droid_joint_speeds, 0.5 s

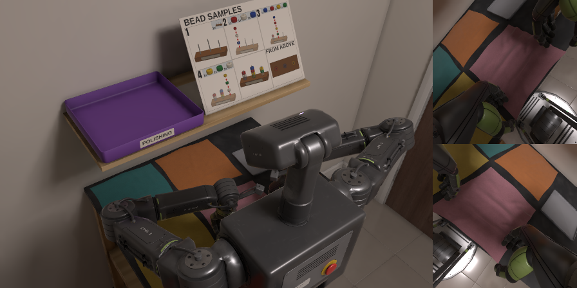R joints 91 78 -113 139 68 -67 60, 264 -253 50, -49 4 -87, 87 11 -48, 41, tips 15 19 124, 21 74 125, 4 75 125, -13 75 121, -28 76 109. L joints 74 14 -94 121 -116 87 -89, 264 -44 50, -47 6 -88, -83 29 47, 40, tips 16 -19 125, 21 -74 125, 4 -75 126, -13 -75 122, -27 -77 109. Torso joints 399. Base. Camera -353 470 1119, 62 -44 -65, -56 -82 2

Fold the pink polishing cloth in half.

[-0.09, 0.00, 0.04, -0.01, -0.49, 0.19, 0.15, 0.57, 0.000, 0.000, 0.000, 0.000, 0.000, 0.000, 0.000, 0.000, 0.000, 0.000, 0.000, 0.000, 0.000, 0.000, 0.000, 0.07, 0.02, -0.10, 0.00, -0.42, -0.06, 0.01, 0.58, 0.000, 0.000, 0.000, 0.000, 0.000, 0.000, 0.000, 0.000, 0.000, 0.000, 0.000, 0.000, 0.000, 0.000, 0.000, 0.000, 0.000, 0.000, 0.000]
